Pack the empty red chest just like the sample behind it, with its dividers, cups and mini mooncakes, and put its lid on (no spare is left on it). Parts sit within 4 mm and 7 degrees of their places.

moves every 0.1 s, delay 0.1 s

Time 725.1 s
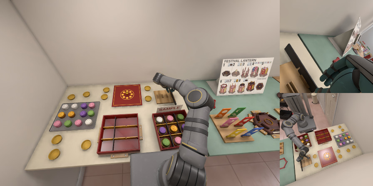C547 R561657404511599503596488527014t513526604i518552605m504553605e556590324 E495548

R519519514500515499500
R511514508501509499500
R506507504
hold
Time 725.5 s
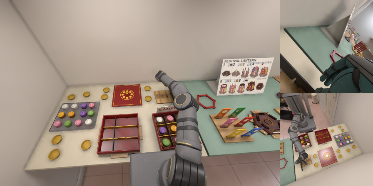C547 R566663408512599501599488511014t513526604i518552605m504553605e550599327 E495548

hold
hold
R499509500t500498500i500502500m500502500
R499518500
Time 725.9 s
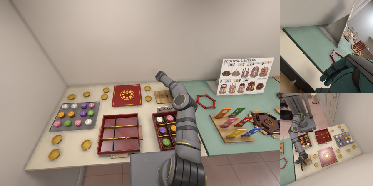C547 R567663408512599502599488510014t513526604i518552605m504553605e550600327 E495548

R499523500
R499520499
R500512499
hold
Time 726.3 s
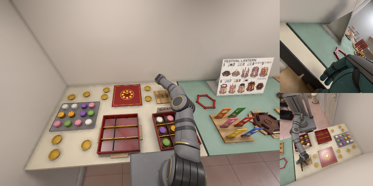C547 R567670408512599502599488510018t513524604i518554605m504555605e549604328 E495548

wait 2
Rt500503500i500498500m500498500
Rt500505500i500496500m500496500
Rt500505500i500496500m500496500
Rt500505500i500496500m500496500
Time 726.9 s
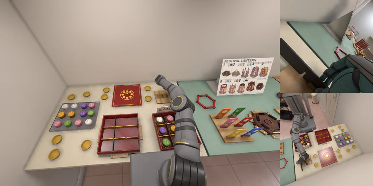C547 R567671408512599502599488510014t513526605i518553605m504553605e549604328 E495548

Rt500505500i500495500m500496500
Rt500504500m500496500
Rt500505500i500495500m500495500
Rt500505500i500495500m500495500
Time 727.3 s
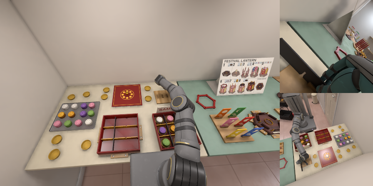C547 R567671408512599502599488510003t513532605i518547605m504548605e549604328 E495548

Rt500500499m500495500
Rt501511496i500494497m500497498
Rt503522489i499488493m500495496
Rt504531484i498483491m500493495
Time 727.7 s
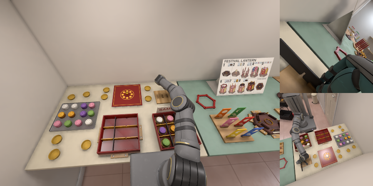C547 R567671408512599502599488510000t513532605i518544606m504544606e549604328 E495548

hold
Rt503527485i498483491
Rt503527486
Rm501491495
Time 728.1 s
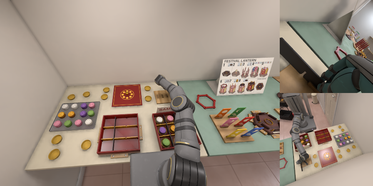C547 R567671408512599502599488510000t513535604i519545605m503545605e549604328 E495548

hold
hold
Rt505526486
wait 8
R498486498499498500500e507492498
R495474495499495500500
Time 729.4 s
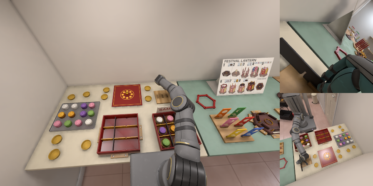C547 R567671408512599502599488510000t513535604i518545605m503545605e549604328 E495548

R488467490500488500500
R483470484500482500500
R478477479500478500500
R477482477499477500500
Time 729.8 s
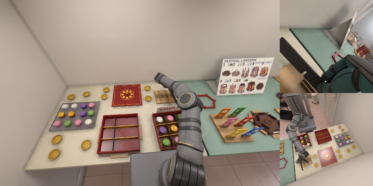C547 R562661405512599503596487525000t513535604i518545605m503545605e557589323 E495548

R477486477499477500500
R477489477499477500500e516470478
R477491477499476500500e514474479
R476492477499476500500e512476479
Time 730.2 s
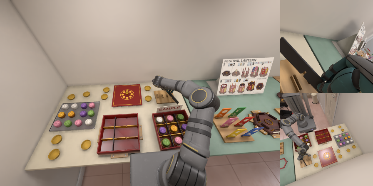C547 R554656397512599506586487550000t513535604i518545605m503545605e563578315 E495548

R476493478499476500500e509477479
R477493478499476500500e508479479
R477494478499476500500
R477494478500476500500
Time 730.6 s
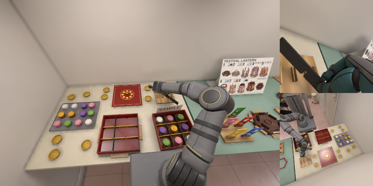C547 R547654390510599508570487570000t513535604i518545605m503545605e565572310 E495548

R477495478500477500500
R476495478499477501500
R477496479499477500500
R477497479499476500500
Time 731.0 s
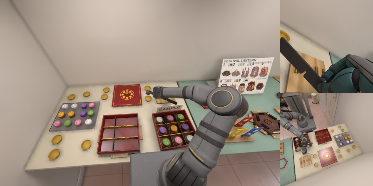C547 R539652383508599511548487587000t513535604i518545605m503545605e566566303 E495548

R477497479500476500500e505489482
R477497478500476500500e506491482
R477497478500476500500
R477498478499476500500
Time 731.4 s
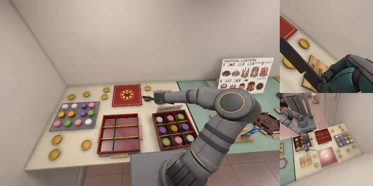C547 R530651376505599513522487597000t513535604i518545605m503545605e567562297 E495548

R477498479499476500500
R476498479499476500500
R476499479500476500500
R477499479500477500500
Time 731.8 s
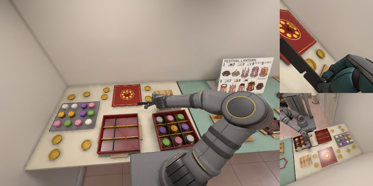C547 R522650368502599513494487599000t513535604i518545605m503545605e568559291 E495548

R477499479500477500500
R477499479500476501500
R477500479500476500500
R477500479499476500500
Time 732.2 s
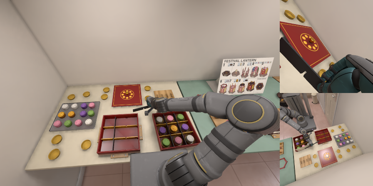C547 R514650361499599513467487593000t513535604i518545605m503545605e569558288 E495548

R477501479499476500500
R477500479500476500500
R477501479500476500500
R477501479500476500500
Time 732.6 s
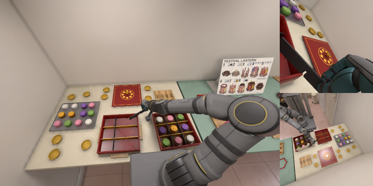C547 R506650354495599512441488580000t513535604i518545605m503545605e569557286 E495548

R477502479500476500500
R477501479500476501500
R477502479500477500500
R477502479499477500500
